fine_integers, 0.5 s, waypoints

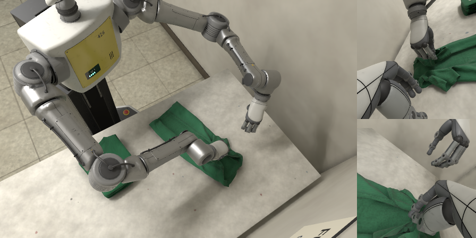R 678 71 68, 1 3 -100, 41 91 3, 0, tips 20 59 128, 26 63 137, 5 48 130, -11 53 132. L 718 256 142, -3 9 -100, -34 94 9, 38, tips 14 -24 134, 25 -77 136, 7 -78 135, -12 -78 131. Base. Camera 748 -370 1165, -25 39 -89, 81 58 3
67814,7101,6758,6537,30659,435,0,2043,5893,12838,2644,6288,13650,546,4776,13001,-1118,5274,13174,71784,25554,14212,5409,-30737,-1421,3764,1415,-2383,13440,2505,-7748,13565,669,-7786,13544,-1180,-7809,13129,0,0,0

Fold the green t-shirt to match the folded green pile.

68269,10068,6076,7417,30723,-1463,0,2242,8188,11440,2051,3563,12436,546,4580,13004,-1118,5173,13174,71768,25524,14176,5409,-30736,-1417,3747,1427,-2358,13443,2502,-7754,13563,666,-7793,13540,-1177,-7815,13125,8,19,-1
